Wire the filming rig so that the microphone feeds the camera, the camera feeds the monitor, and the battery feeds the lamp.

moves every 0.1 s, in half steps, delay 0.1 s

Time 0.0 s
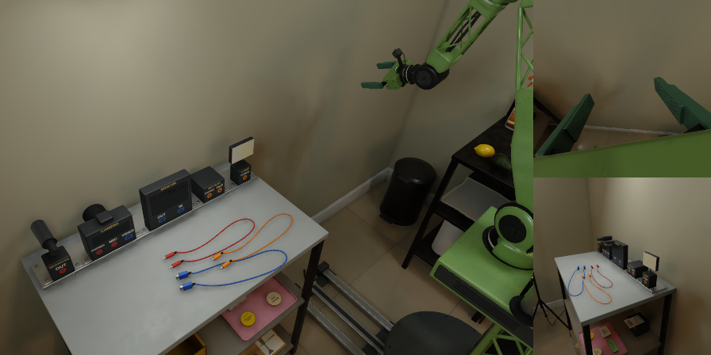C541 R611675608441542569558462572104e670545516

hold
B500500503
B501500511
B503500523
B504500534
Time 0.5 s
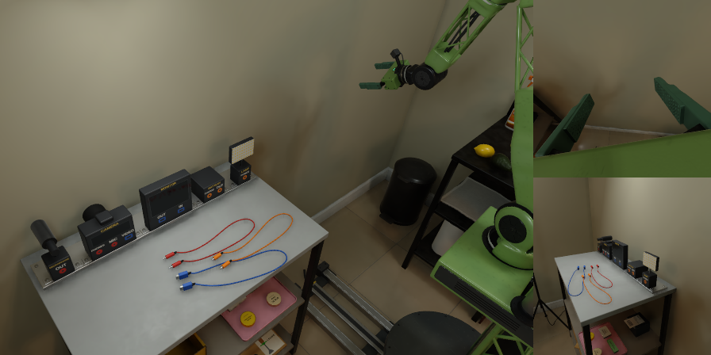C541 R608675606440542568556462574104e669545515

B505500544
B506499554
B507499562
B507499568
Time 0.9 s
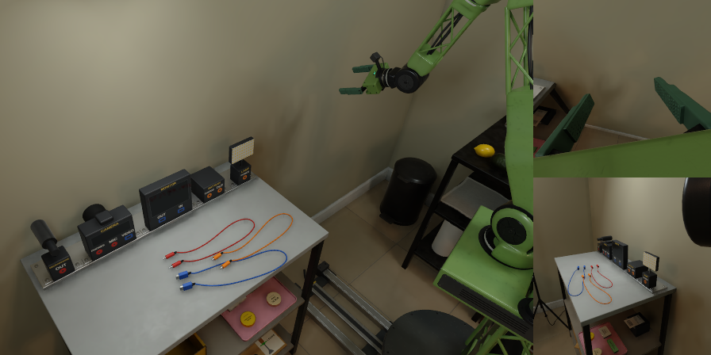C541 R583675591431542559545462581104e657545511

B507499573
B507499577
B508497579
B508497579
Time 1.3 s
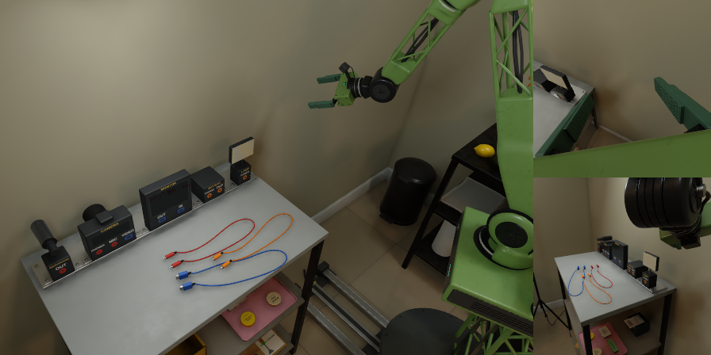C541 R549675561420543542526462589104e640545500

B507497578
B506497575
B505497569
B504497563
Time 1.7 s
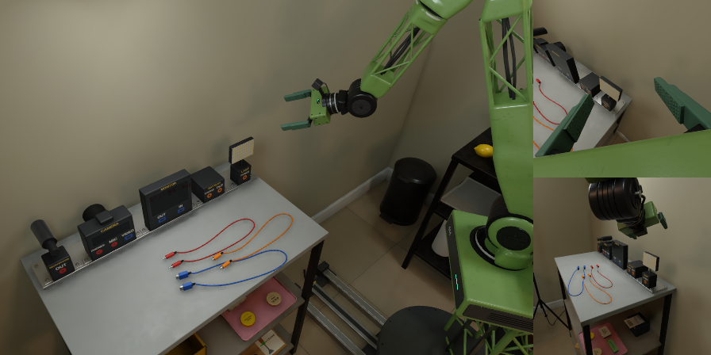C541 R523675525412542523505462592104e625545485

B504497555
B503498546
B502498536
B501499526
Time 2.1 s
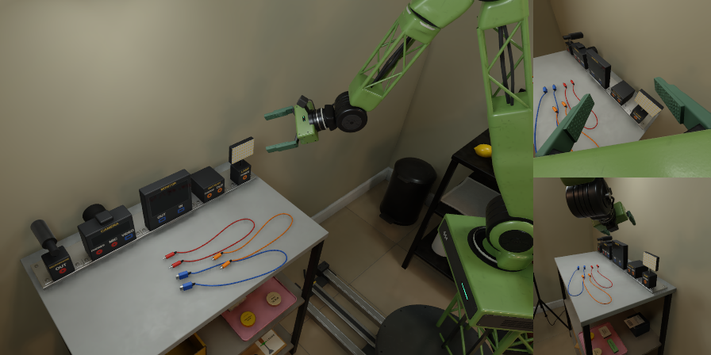C541 R511675496410543508491462592104e618545473

B501499514
hold
hold
hold
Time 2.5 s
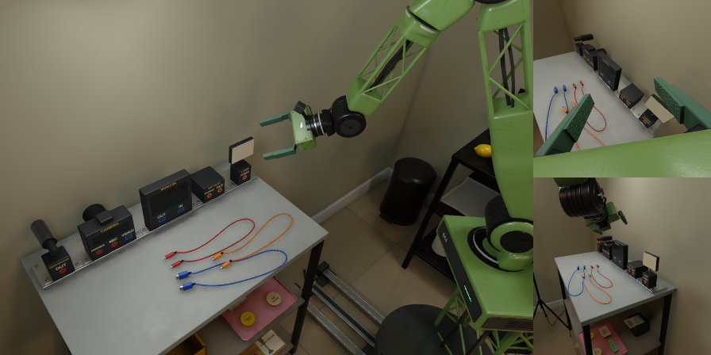C541 R509675490410542505487462592104e616545469

hold
hold
R493508497506502496460
R487518495515506491460
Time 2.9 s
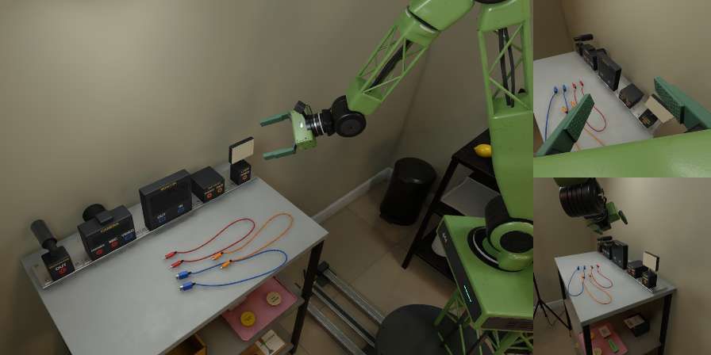C541 R509675490410542505487462592104e616545469

R481526492523508486460
R481530494527510481500
R481530494528512479500
R483528493522512477500
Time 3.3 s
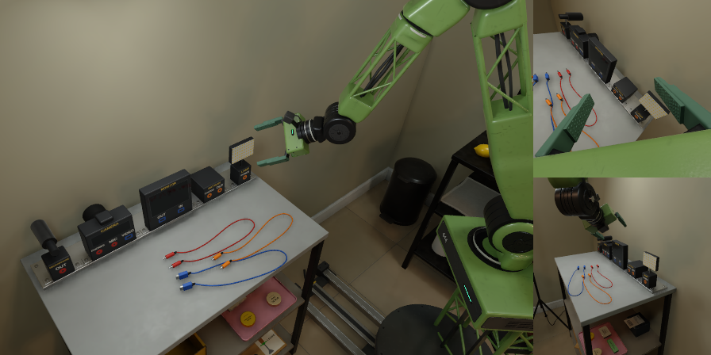C541 R505681489416551519487448584104e612546464

R488526493519510475460
R488524493516508476460
R488524493514506476460
R488522493507504477467
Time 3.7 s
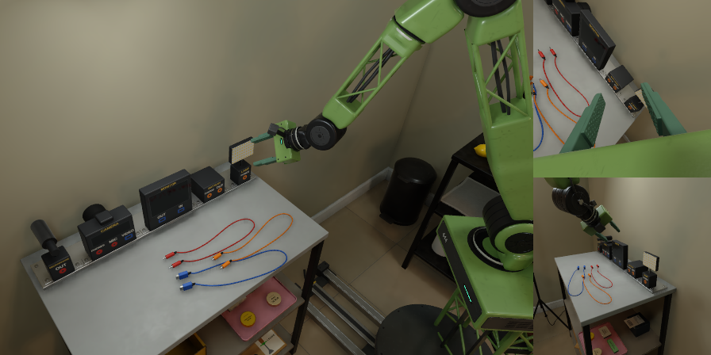C541 R502686487427561532483439578053e607548458

R490522492503504477500
R489524491500502478500
R487524488497500480500
R486526488494498483500
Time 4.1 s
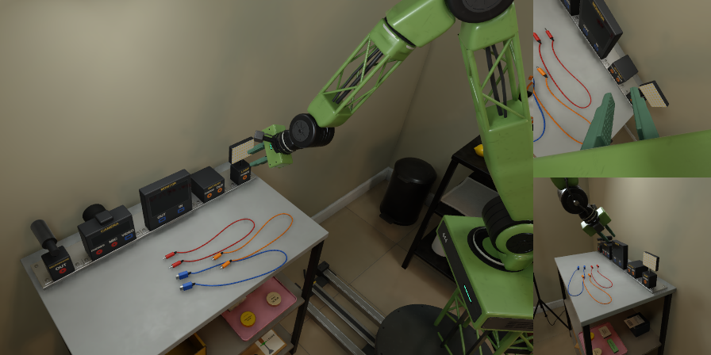C541 R500690485438570534475441577027e603550455

R479528483489496485500
R476532479486494486500
R476534479486494488500
R464544471480490490500
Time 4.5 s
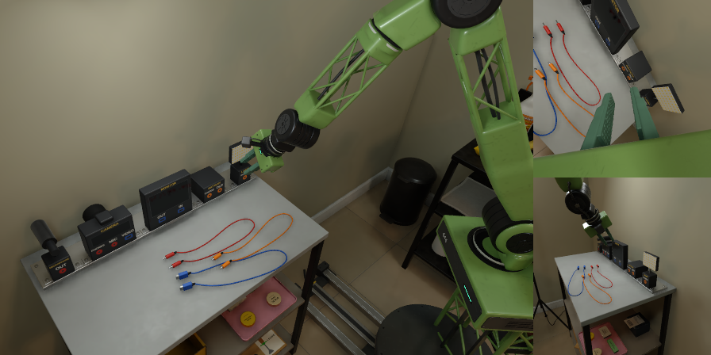C541 R495697482446579528467450580027e598553455

R451558461477486493500
R443566455474484494500
R440564452473484498500
R439560454472484500500
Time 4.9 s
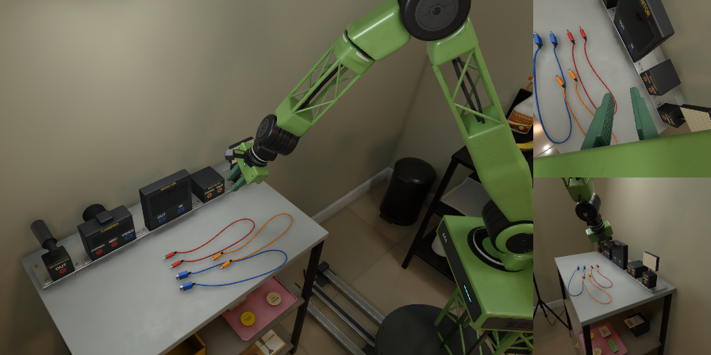C541 R484710473450586507455467583027e586561458

R441560454471484501500
R438562451465480507500
R434562445455476514500
R429562445450478523500
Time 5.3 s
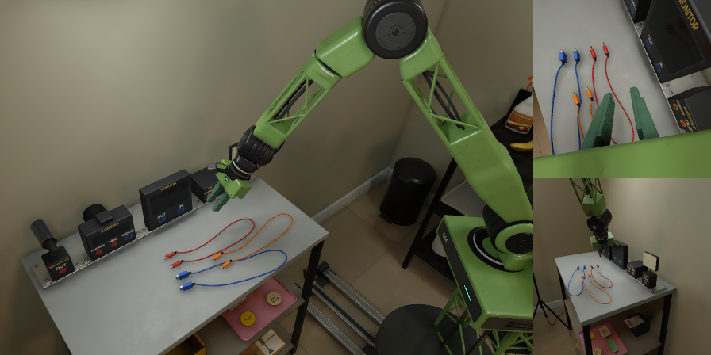C541 R473722463449584484446483582027e571574463

R430562444449480529500
R437558453460484529500
R450554465473490524500
R468544472484494513500
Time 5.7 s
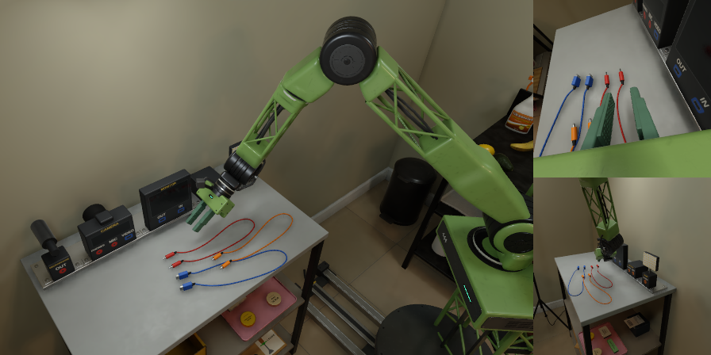C541 R457736451439561449435499576027e554595471

R480536479
R489522489
hold
hold
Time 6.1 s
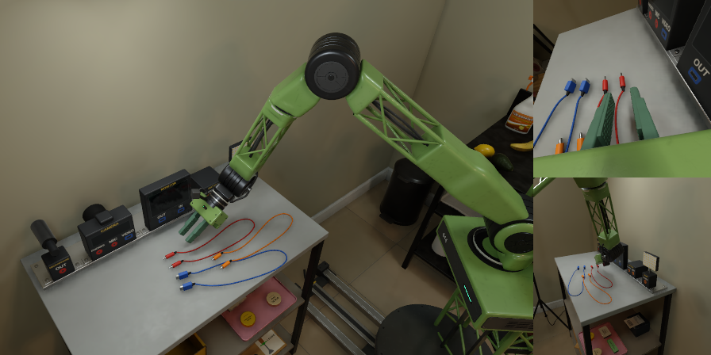C541 R453742448438556445434500575027e546605471

hold
R496504494500502500500
R487510488
R475518477500504500500
R465526469
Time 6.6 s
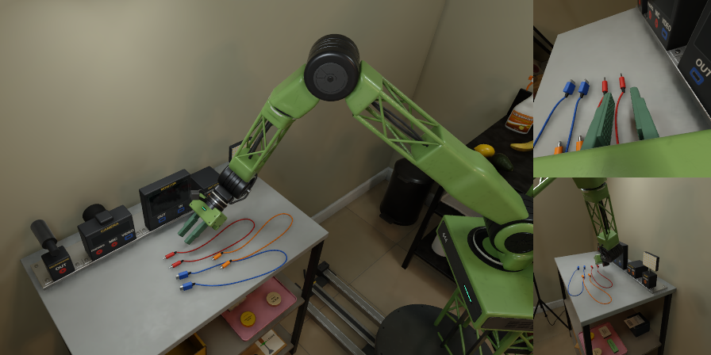C541 R452744446438556446435500576027e546606470

R466530467501504503500
R472530474
R481524484500502500500
R487518488
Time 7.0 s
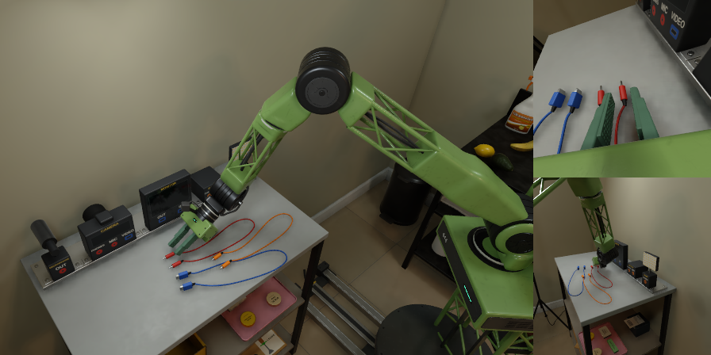C541 R445750440436556448437499577027e541613465

R493510495
hold
hold
R500500500500500500473
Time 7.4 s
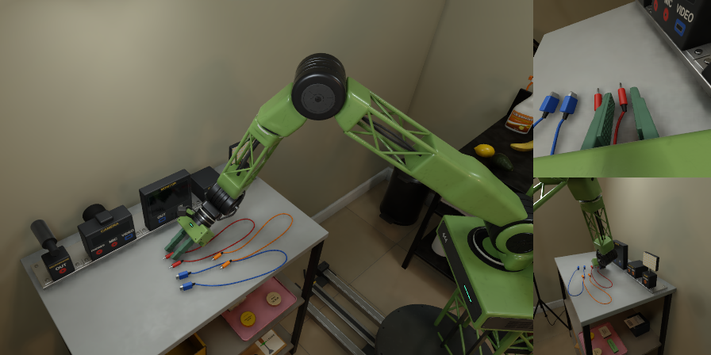C541 R443752439436556448437500578027e539615464

hold
hold
hold
hold
